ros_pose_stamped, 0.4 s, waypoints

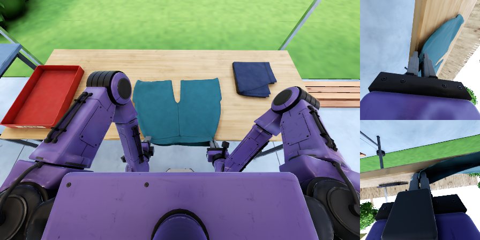R 317 -178 26, 79 0 -62, 0 100 -1, 8. L 335 173 23, 79 0 -62, 62 0 79, 13. Base. Head 0 64. Camera 112 0 733, 44 0 -90, 0 -100 0
right_pose: {position: {x: 0.3169, y: -0.1779, z: 0.0263}, orientation: {x: -0.001, y: 0.899, z: -0.002, w: 0.438}}
right_gripper: {position: 0.0084}
left_pose: {position: {x: 0.3350, y: 0.1727, z: 0.0231}, orientation: {x: 0.636, y: 0.636, z: 0.307, w: 0.311}}
left_gripper: {position: 0.0134}
base: {forward: 0.0000, left: 0.0000, turn_left: 0.000}
head: {pan: -0.001, tilt: 1.120}

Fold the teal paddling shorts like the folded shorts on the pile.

right_pose: {position: {x: 0.3170, y: -0.1790, z: 0.0262}, orientation: {x: -0.001, y: 0.899, z: -0.002, w: 0.438}}
right_gripper: {position: 0.0124}
left_pose: {position: {x: 0.3340, y: 0.1726, z: 0.0230}, orientation: {x: 0.635, y: 0.636, z: 0.307, w: 0.311}}
left_gripper: {position: 0.0216}
base: {forward: 0.0000, left: 0.0000, turn_left: 0.001}
head: {pan: 0.000, tilt: 1.118}
